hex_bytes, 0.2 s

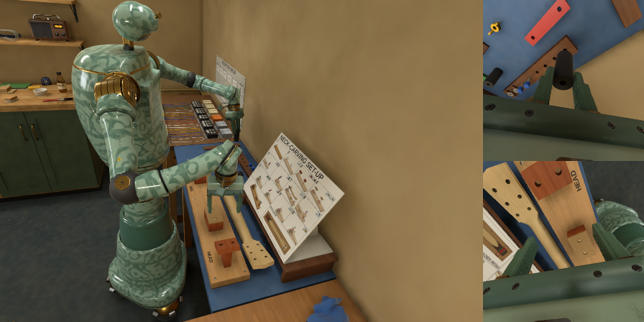R -11 597 680, 0 100 0, -99 0 -10, 84. L 22 626 1376, 18 98 -12, 57 -1 82, 29. Base. Camera 1656, 4 51 86, 100 -8 0

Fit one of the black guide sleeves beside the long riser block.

8008008008008008003BD76E5717278B280AB79D46800800800
